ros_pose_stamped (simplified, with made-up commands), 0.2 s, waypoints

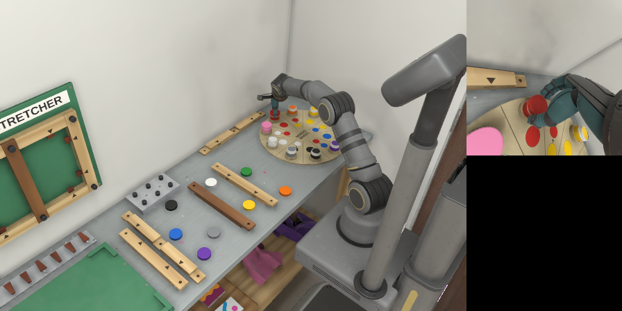R 608 -259 44, 0 0 -100, 64 -77 0, 47, tips 13 9 105, 18 69 105, 4 69 105. Base. Camera -224 878 1019, 52 -55 -65, -74 -68 -1
pose: {position: {x: 0.6077, y: -0.2593, z: 0.0442}, orientation: {x: 0.941, y: 0.339, z: 0.000, w: 0.001}}
gripper: {position: 0.0474}
thumb: {thumb_x: 0.0129, thumb_y: 0.0090, thumb_z: 0.1046}
index: {index_x: 0.0179, index_y: 0.0687, index_z: 0.1055}
middle: {middle_x: 0.0036, middle_y: 0.0691, middle_z: 0.1055}
base: {forward: 0.0000, left: 0.0000, turn_left: 0.000}

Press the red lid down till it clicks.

pose: {position: {x: 0.6045, y: -0.2548, z: 0.0575}, orientation: {x: 0.941, y: 0.339, z: -0.001, w: 0.002}}
thumb: {thumb_x: 0.0130, thumb_y: 0.0091, thumb_z: 0.1046}
index: {index_x: 0.0179, index_y: 0.0689, index_z: 0.1055}
middle: {middle_x: 0.0037, middle_y: 0.0690, middle_z: 0.1055}
base: {forward: -0.0001, left: -0.0001, turn_left: 0.000}
